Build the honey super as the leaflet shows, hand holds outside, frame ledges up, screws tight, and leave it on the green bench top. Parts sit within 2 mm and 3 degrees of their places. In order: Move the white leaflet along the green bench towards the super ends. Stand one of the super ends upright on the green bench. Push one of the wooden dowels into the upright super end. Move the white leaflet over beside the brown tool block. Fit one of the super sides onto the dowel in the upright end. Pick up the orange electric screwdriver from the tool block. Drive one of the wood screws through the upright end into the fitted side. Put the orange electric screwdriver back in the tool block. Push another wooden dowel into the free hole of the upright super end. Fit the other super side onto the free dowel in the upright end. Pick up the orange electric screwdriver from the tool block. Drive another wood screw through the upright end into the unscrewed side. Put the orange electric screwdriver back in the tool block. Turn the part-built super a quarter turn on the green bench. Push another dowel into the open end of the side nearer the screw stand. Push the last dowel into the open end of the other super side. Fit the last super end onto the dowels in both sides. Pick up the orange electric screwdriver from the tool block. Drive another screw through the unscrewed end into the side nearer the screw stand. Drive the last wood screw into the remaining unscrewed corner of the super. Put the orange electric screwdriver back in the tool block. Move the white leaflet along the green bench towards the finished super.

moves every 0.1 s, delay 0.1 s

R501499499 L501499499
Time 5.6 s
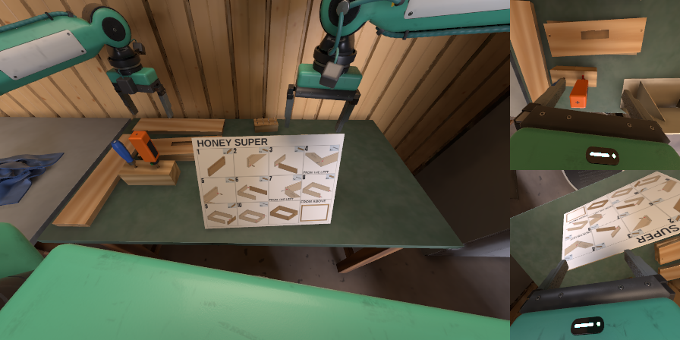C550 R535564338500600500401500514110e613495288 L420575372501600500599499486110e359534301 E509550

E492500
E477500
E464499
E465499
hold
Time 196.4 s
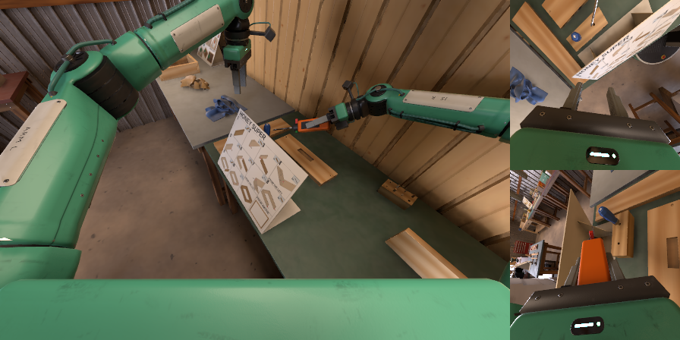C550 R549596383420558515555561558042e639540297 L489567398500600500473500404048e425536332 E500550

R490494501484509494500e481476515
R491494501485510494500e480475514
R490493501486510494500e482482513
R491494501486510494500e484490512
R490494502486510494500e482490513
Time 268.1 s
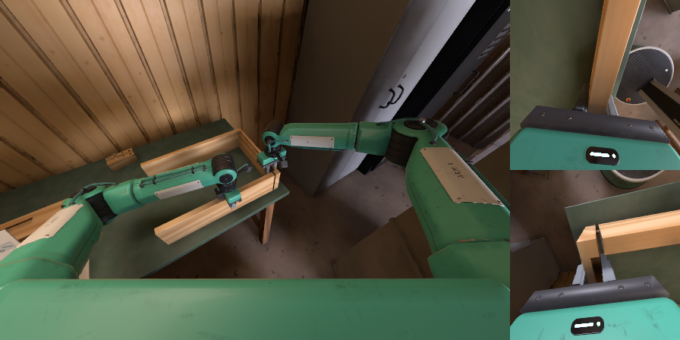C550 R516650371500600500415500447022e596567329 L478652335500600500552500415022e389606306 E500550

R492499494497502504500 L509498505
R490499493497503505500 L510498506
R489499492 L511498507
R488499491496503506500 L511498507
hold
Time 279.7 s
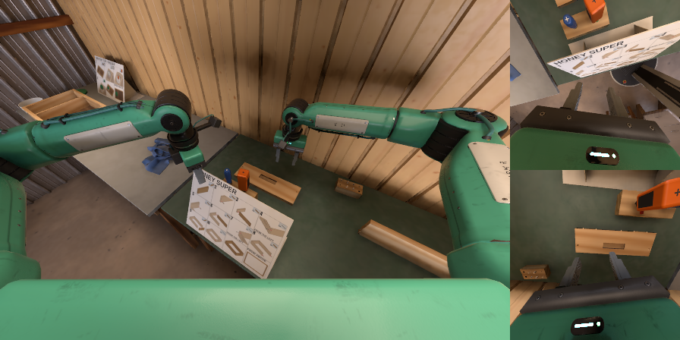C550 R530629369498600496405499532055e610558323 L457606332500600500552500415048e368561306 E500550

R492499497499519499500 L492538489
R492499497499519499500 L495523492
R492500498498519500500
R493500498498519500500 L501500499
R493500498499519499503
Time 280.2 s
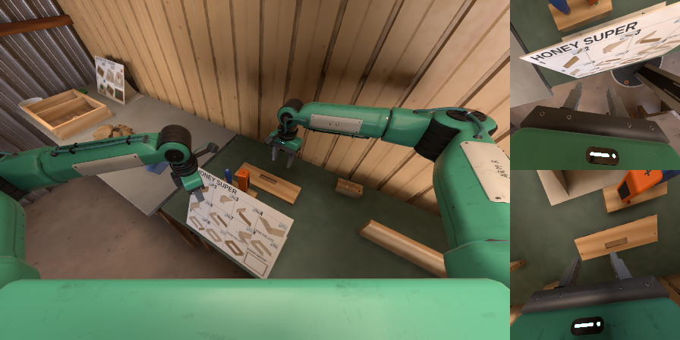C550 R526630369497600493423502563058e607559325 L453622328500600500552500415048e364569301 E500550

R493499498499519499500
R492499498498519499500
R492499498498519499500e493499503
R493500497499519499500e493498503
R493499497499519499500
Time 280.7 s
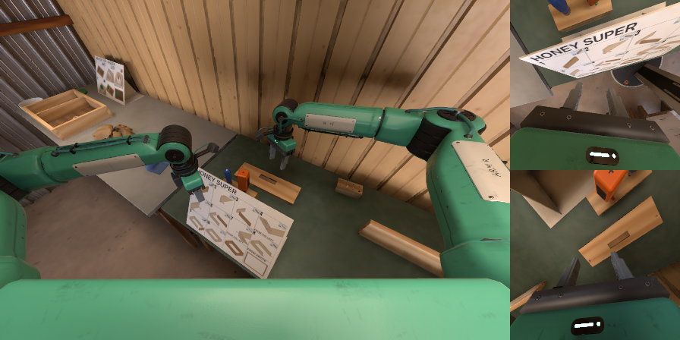C550 R522630368496600491449506586061e604559326 L454622328500600500552500415048e364569301 E500550

R492500497498518499503
R492499498498519499500
R493499498498519499500
R493499498498519499500
R493500498498519499504
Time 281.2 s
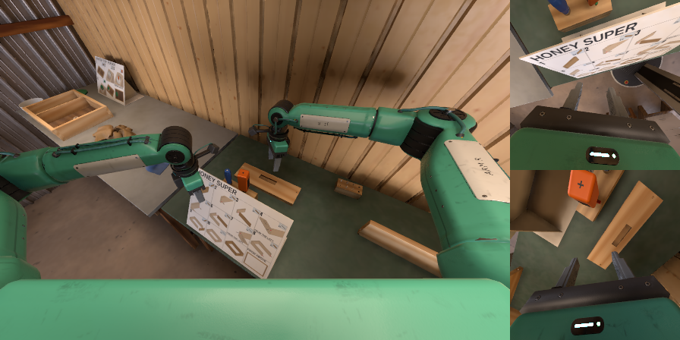C550 R517631367495599489486510598064e600560328 L454623328500600500552500415048e364570301 E500550

R492500498498519499500
R493500497498518499500
R493499497498519499500
R493499498498519498500
R492500498498518498500
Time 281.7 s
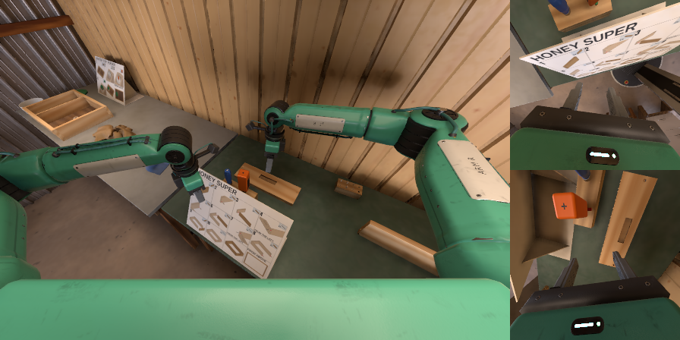C550 R513631367493599488521514597068e597561329 L454623328500600500552500415048e364570301 E500550

R492500498497518498503
R493500497497519498500e492498503
R493499497498519498500 Le501498502
R493498498498519498500
R492498498498519498500
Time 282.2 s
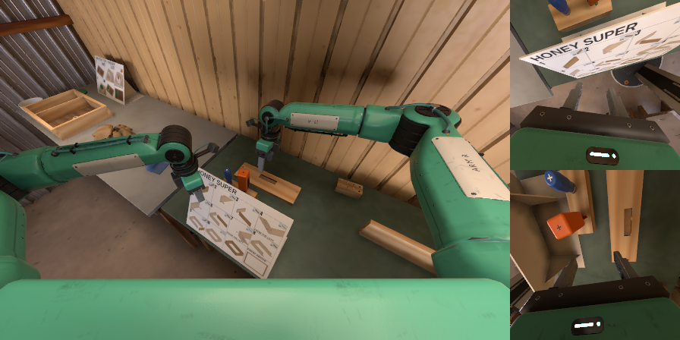C550 R509630366492599485553516583071e594559330 L454621328500600500552500415048e364568301 E500550

R493500498498519498500
R493500498497518498500
R493500497497519498500
R492500497497518498500
R493500498498519498500
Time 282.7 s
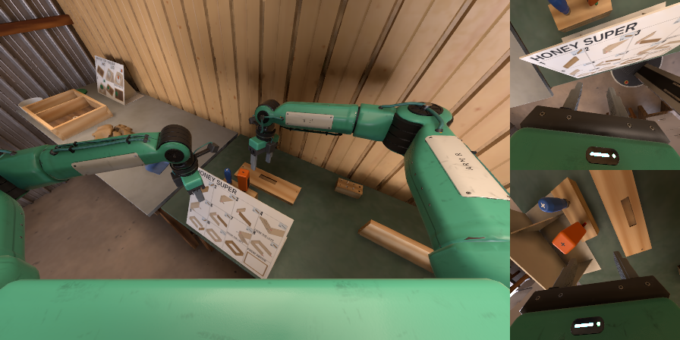C550 R505630365491598483579517559071e591559331 L454622328500600500552500415048e364568301 E500550

R493499498498519498500
R493499498497519497500
R493499497497518497500
R493499497497518497500
R493499498497519498500
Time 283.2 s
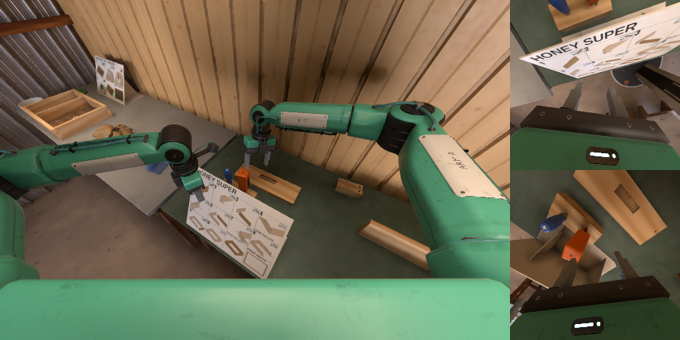C550 R500631365490598482595515528071e587559332 L454622328500600500552500415048e364568301 E500550

R493500498497519498500
R493500498497518497500
R492499497497518497500
R492499497497519497500
R493499498497519497500
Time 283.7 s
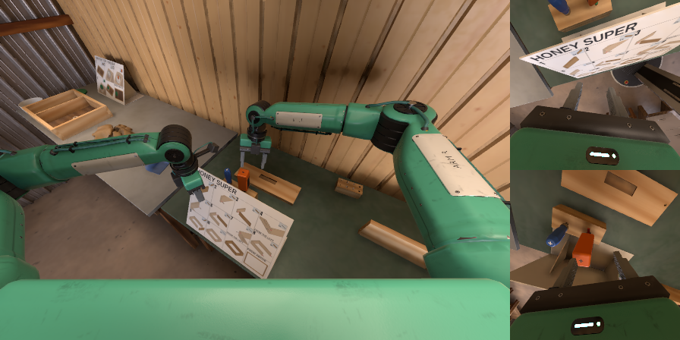C550 R496631364488597480599511497071e584559333 L454622328500600500552500415048e364568301 E500550

R493499498497518497500
R493499498497518497500
R493500497496519497500
R493500497496519497500
R494500498497517497500
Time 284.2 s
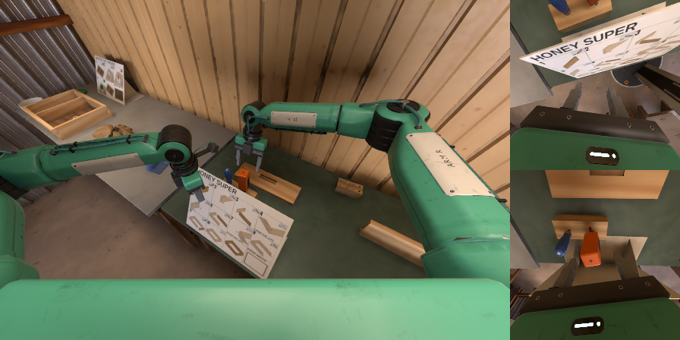C550 R492631364487597478593504462071e581559333 L454622328500600500552500415048e364568301 E500550

R497499499499510498500
hold
R501499498
R501499498500500500500
hold
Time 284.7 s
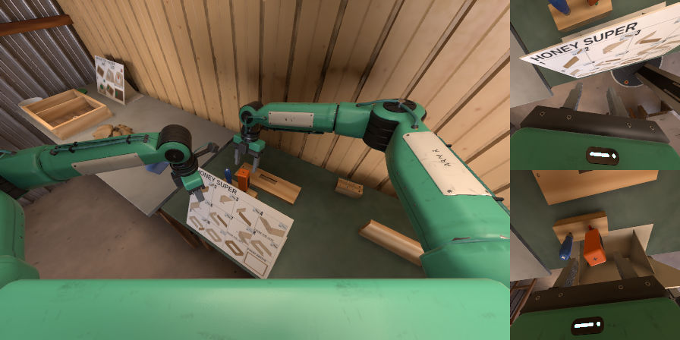C550 R490631363486597478585500448071e579558334 L454622328500600500552500415048e364568301 E500550

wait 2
R499503498500494500500
R497507498500487500500
R497511497500484500500
R497513496500485500500
R497521494500490500500
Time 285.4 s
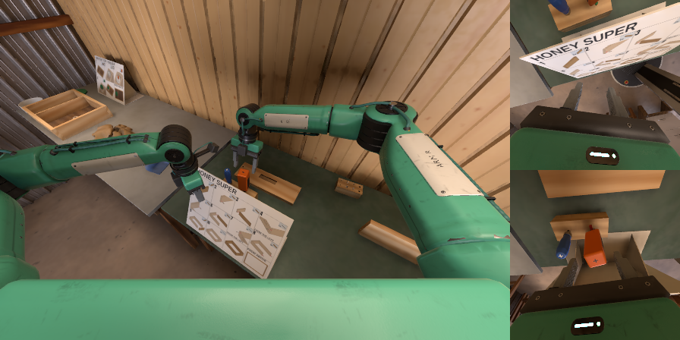C550 R489635363491597476593500464071e575561334 L454622328500600500552500415048e364568301 E500550

R498529491
R499533490
R498532490e493516499
R499527492
R499518494
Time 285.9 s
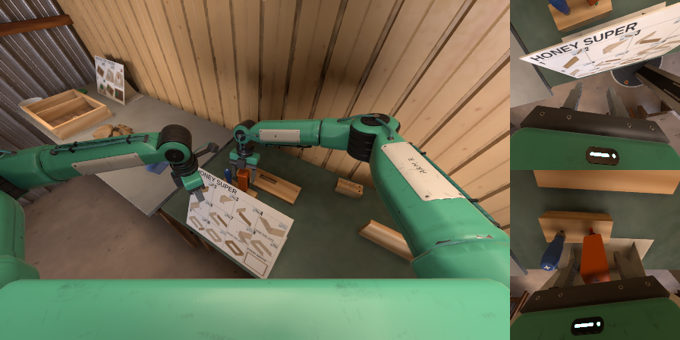C550 R487650359492596475595500470071e572569334 L454621328500600500552500415048e364568301 E500550

R500510496
hold
hold
R501499499500499500460
R501499499500499500460
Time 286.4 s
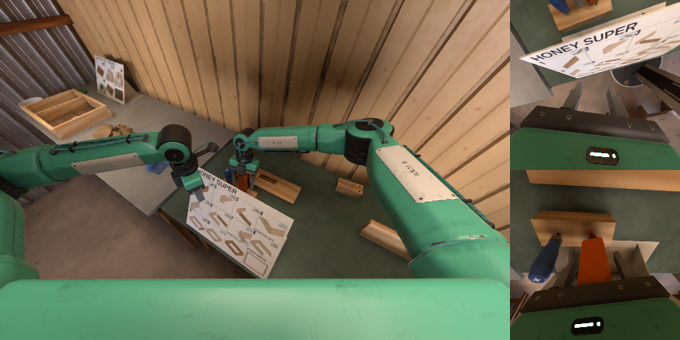C550 R487654358492596475595500469071e571571334 L454621328500600500552500415048e364568301 E500550

R501499499500500500460
R501499499500500500460
R501499499500500500490
R501499499500500500490
R501499499501500500490
hold
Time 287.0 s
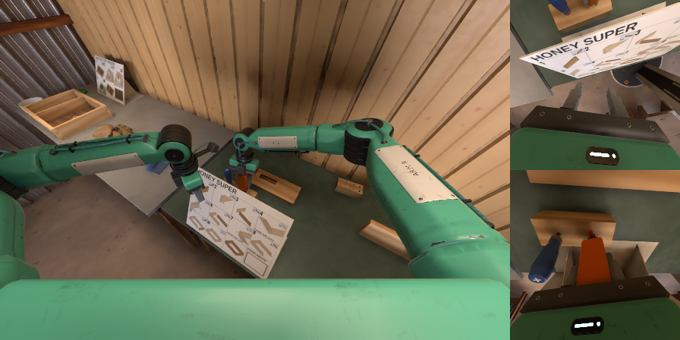C550 R487654358492596475595500470042e571571334 L454621328500600500552500415048e364568301 E500550

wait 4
R501499500
hold
hold
R501485500
R501471500
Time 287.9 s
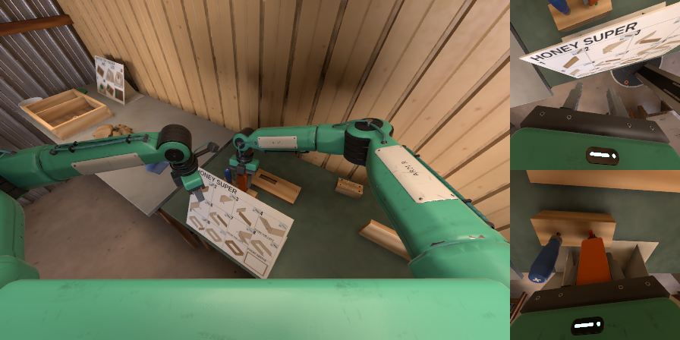C550 R487654358493596475595500470042e571571334 L454621328500600500552500415048e364568301 E500550

R501462500
R502464499
R507462499501499501500
R515462500501496500500
R531467501501491500500
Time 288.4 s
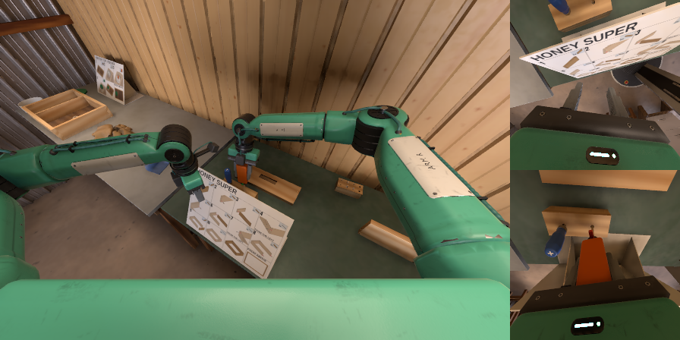C550 R488638358492597475596500471042e575562334 L454621328500600500552500415048e364568301 E500550

R544475502501487500500
R553481503501486500500
R555484503501486500500
R554487503501486500500
R554488503502485500500
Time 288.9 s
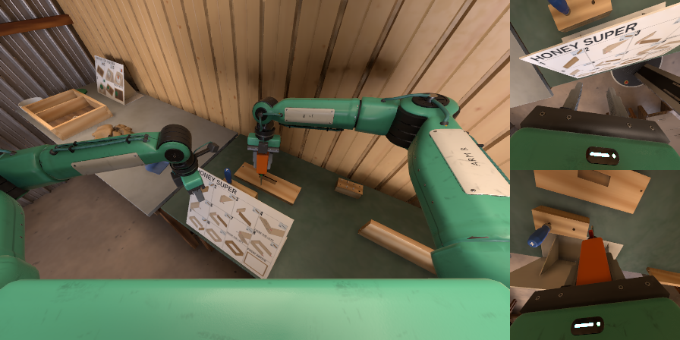C550 R509626360497597477600501491042e593554331 L454621328500600500552500415048e364568301 E500550

R555490503501485500500e535491485
R555491503501485500500
R555491503501485499500
R554492503501486499500
R555493503500486499500
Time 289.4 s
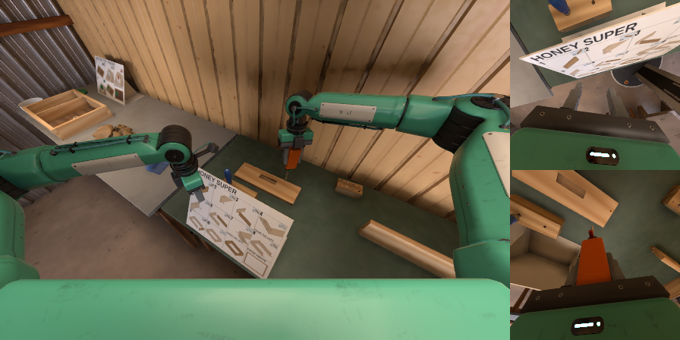C550 R541621362504598479598501521042e616549320 L453622328500600500552500415048e364568301 E500550

R555494503500486499500
R555494503500485500500
R555495503500485500500e524495480
R555496503500486499500
R553496503500486499500
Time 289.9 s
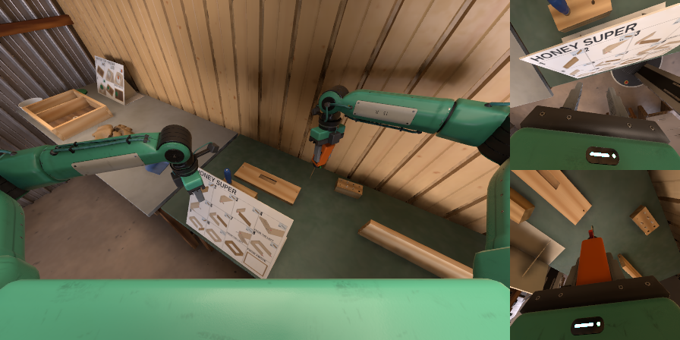C550 R567619365509598481590500544042e628548311 L453621328500600500552500415048e364568301 E500550

R553497503500485499500
R555498503500485499500
R554499503500486499500
R553501503499486499500e513501485
R553503503499486498500e510500488
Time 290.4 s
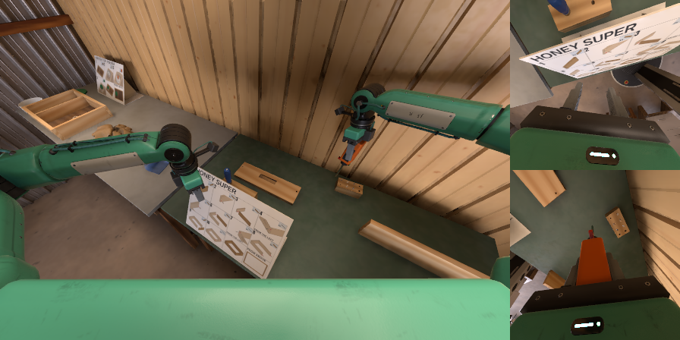C550 R598618367515597484573500568042e640548297 L453621328500600500552500415048e364568301 E500550

R553505504499486498500e509502489
R551509503499486499500e508505490
R546513503499487499500e506505492
R530523501499491499500
R511528500500496499500
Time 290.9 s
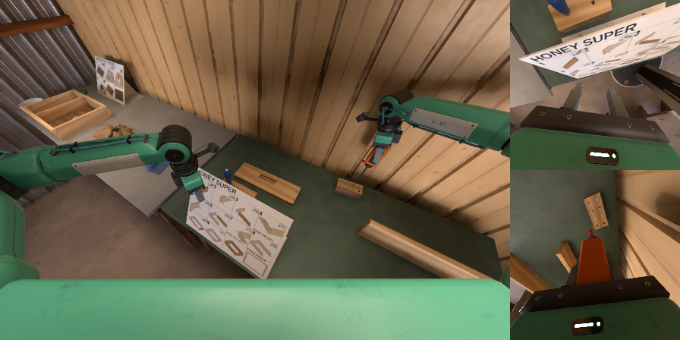C550 R623624369521597485556500583042e645550292 L453622328500600500552500415048e364568301 E500550

R500521499
R498509499
R498502499
R499500498
R499499499
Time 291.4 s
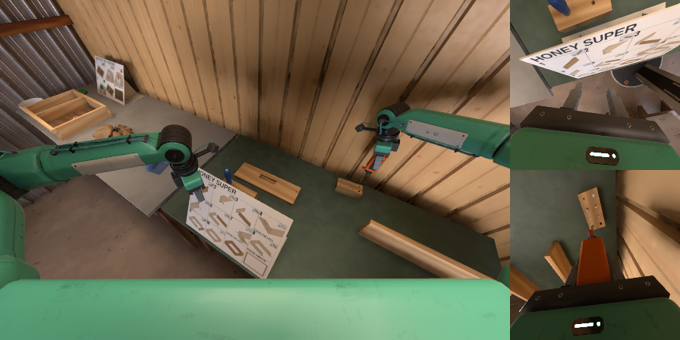C550 R626633369522597486553500585042e645553292 L453622328500600500552500415048e364568301 E500550

L499499499
hold
hold
hold
hold
hold
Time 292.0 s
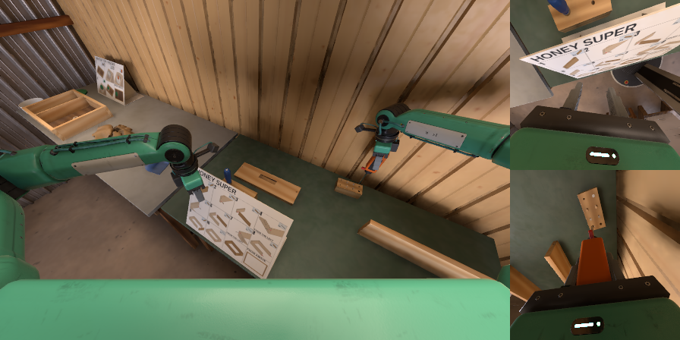C550 R626634370522597486553500585042e644554292 L453622328500600500552500415048e363568301 E500550

R497497498
hold
hold
hold
R496504499
R494510498501500501500
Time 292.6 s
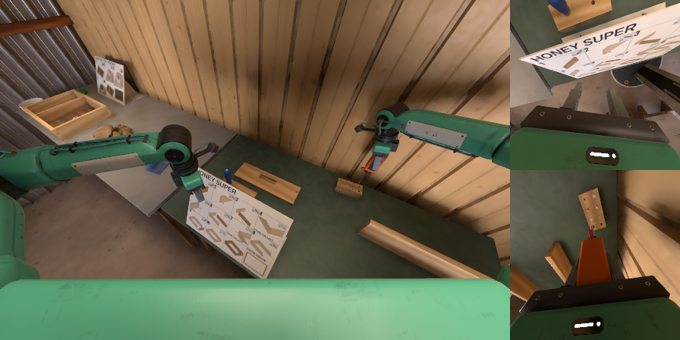C550 R626634369522597486553500585042e644554293 L453622328500600500552500415048e364568301 E500550

R495512498
R497510499
R498504499
hold
hold
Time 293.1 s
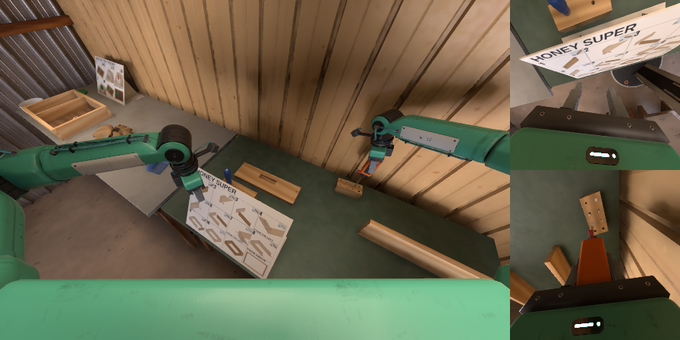C550 R624639369521597487553500585042e644556293 L453622328500600500552500415048e363568301 E500550

R499498499
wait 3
R500502499501499500500
R501507499
R501507498
R500505499
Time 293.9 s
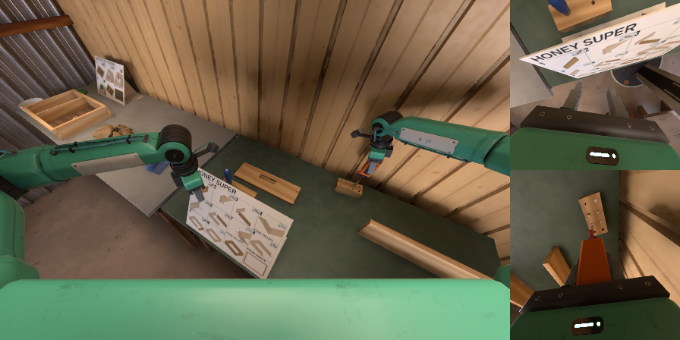C550 R625642369521597488553499585042e644557293 L453622328500600500552500415048e364568301 E500550

R499502499
R499502499
R499502499
R500504499
hold
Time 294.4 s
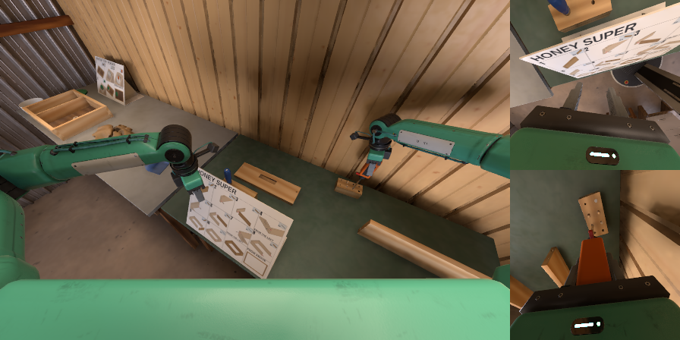C550 R625643370521597488553499585042e644557294 L453622328500600500552500415048e364568302 E500550

hold
hold
R500502499500500500500
hold
hold
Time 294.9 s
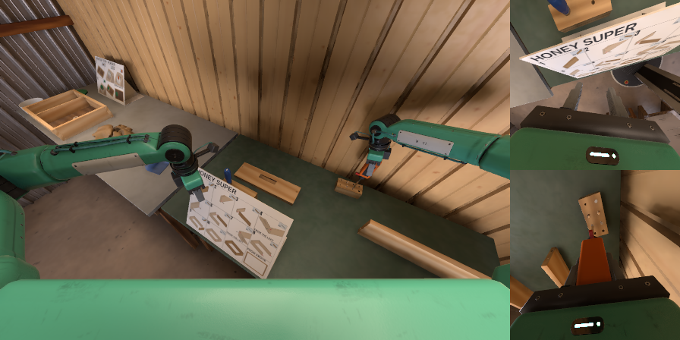C550 R625644370521597487552500585042e643558294 L453622328500600500552500415048e364568302 E500550

hold
hold
hold
hold
hold
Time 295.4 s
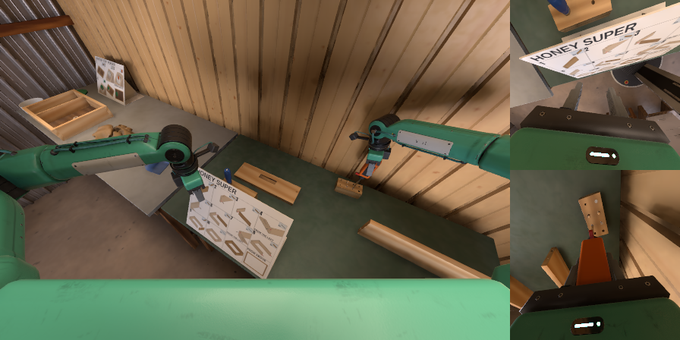C550 R625644370521597487552500585042e643558295 L453622328500600500552500415048e364568302 E500550

hold
hold
hold
hold
hold
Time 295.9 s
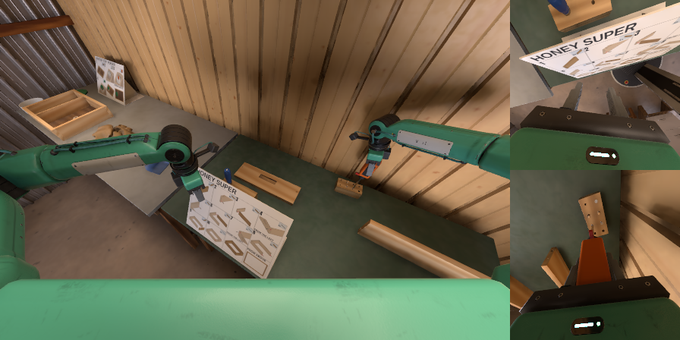C550 R625644370521597487552500585042e643558294 L453622328500600500552500415048e364568302 E500550

R501501497
R501500497
hold
hold
hold
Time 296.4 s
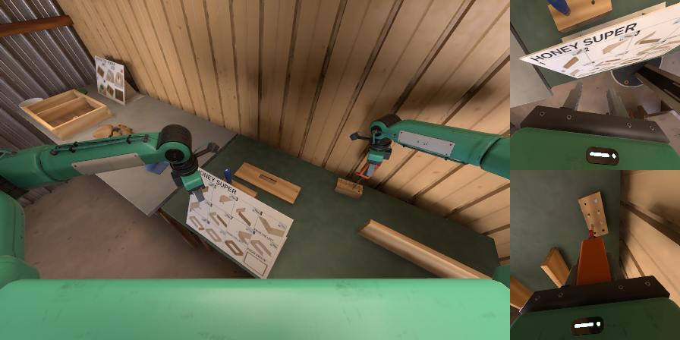C550 R625644369521597488552499585042e644558294 L453622328500600500552500415048e364568301 E500550

hold
hold
hold
hold
hold
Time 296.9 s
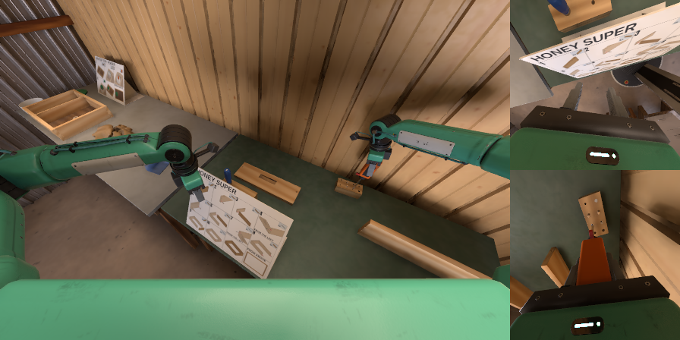C550 R625644369521597487552500585042e644558294 L453622328500600500552500415048e364568301 E500550

hold
hold
hold
hold
hold
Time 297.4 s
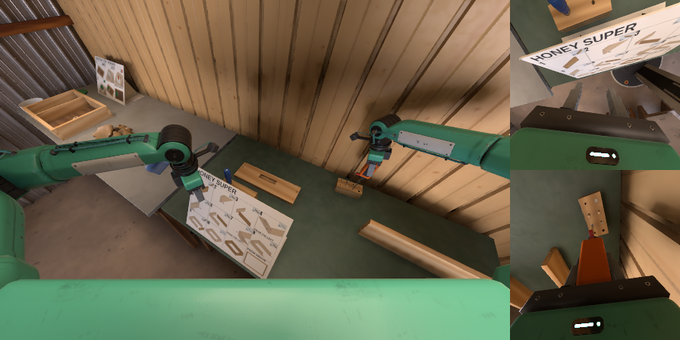C550 R625644369521597487552500585042e644558294 L453622328500600500552500415048e364568301 E500550

hold
hold
hold
R499498498
R499494498
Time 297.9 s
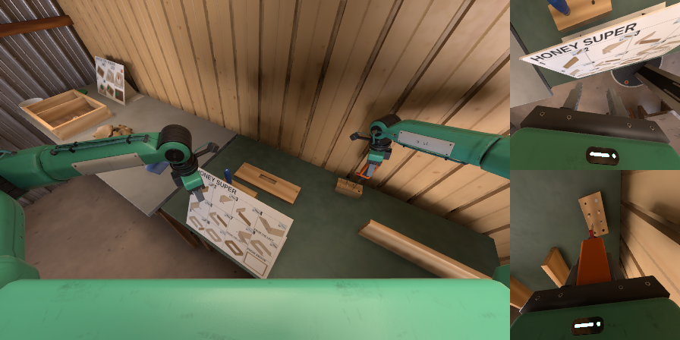C550 R625644369521597487552500585042e644558294 L453622328500600500552500415048e364568301 E500550

R499489499
R499480499
R499474499
R499470499e500488499
R499471498e500489500
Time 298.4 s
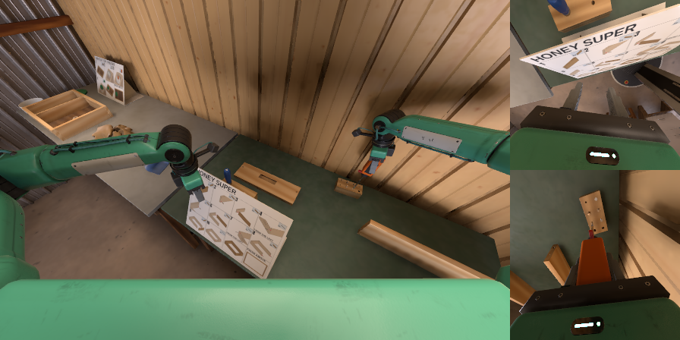C550 R625637369521597487552500585042e645555292 L453622328500600500552500415048e363568301 E500550

R499480499e499492501
hold
hold
hold
hold
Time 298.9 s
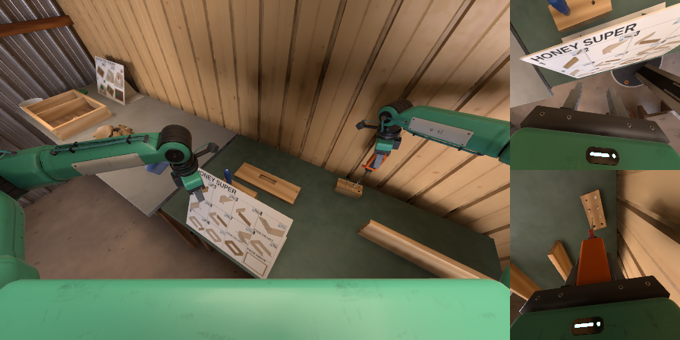C550 R625630369521597487552500585042e645552291 L453622328500600500552500415048e364568301 E500550

hold
R499478498 L499480499
R499462498 L499460499
R499468498 L499451499
R499487498 L499455498
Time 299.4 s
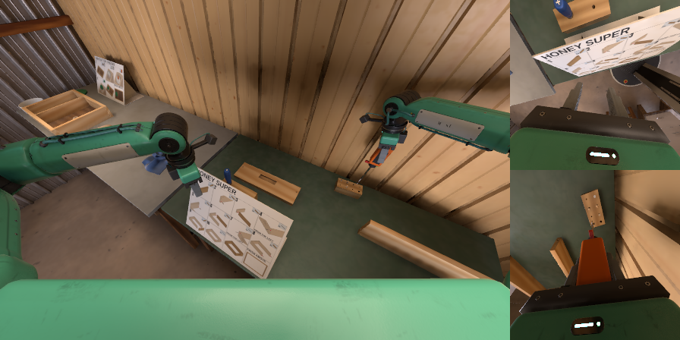C550 R625620369521597488552499585042e646549290 L453609328500600500552500415048e364563302 E500550

L500473499
L500490500
hold
hold
hold
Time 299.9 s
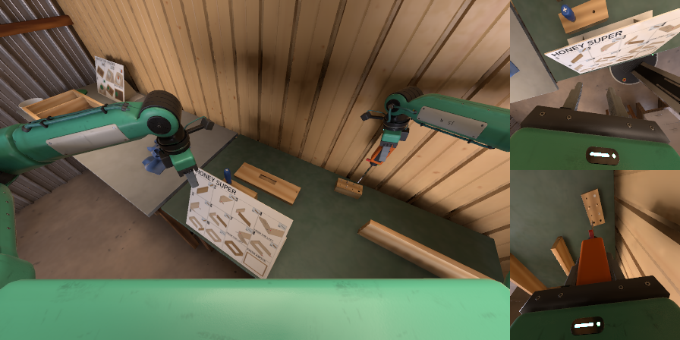C550 R625620369521597487552500585042e646549290 L453602328500600500552500415048e364559303 E500550

hold
L498500498
L497500498
L497500498
hold
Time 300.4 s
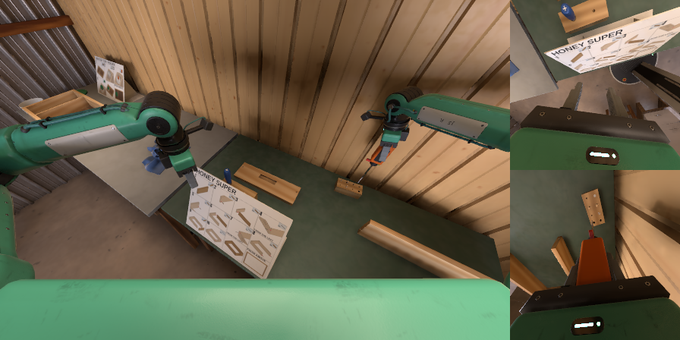C550 R625620369521597487553500585042e646549290 L453602328500600500552500415048e364560302 E500550

hold
hold
B499498498
B497493490
B494485479
B490477468
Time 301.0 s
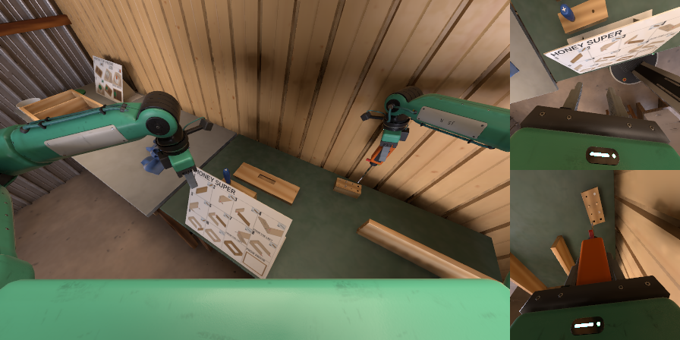C550 R625620369522597487552500585042e649549287 L453602328501600500552500415048e367560303 E500550

B486469457
B482462447
B479457439
B476451430
B475449426
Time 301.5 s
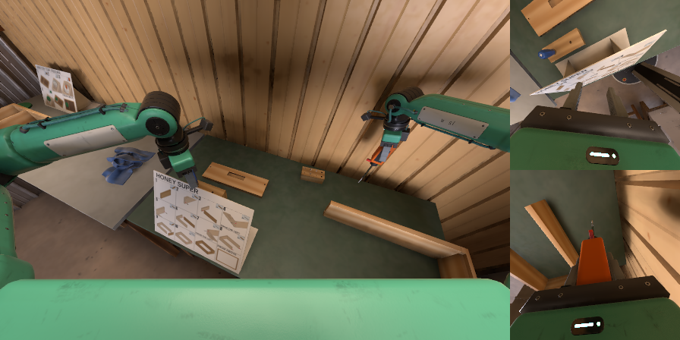C550 R625620368521597487553500585042e647549289 L453602327500600500552500415048e364559302 E500550

B473445421
B471443419
B472444420
B472445420
B473446422
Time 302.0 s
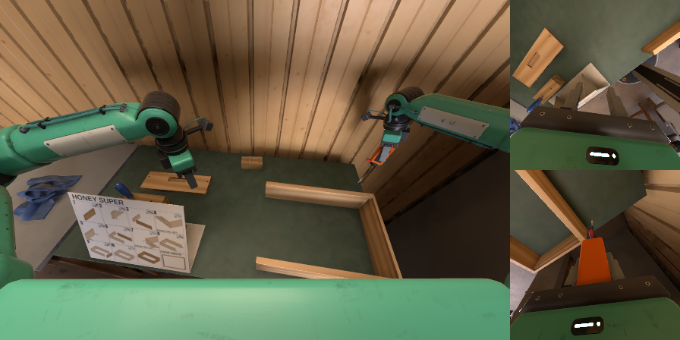C550 R625620369521597487553500585042e651549283 L453602327500600500552500415048e369559305 E500550

B476451430
B478454434
B480459441
B484466451
L497500499 B488473462
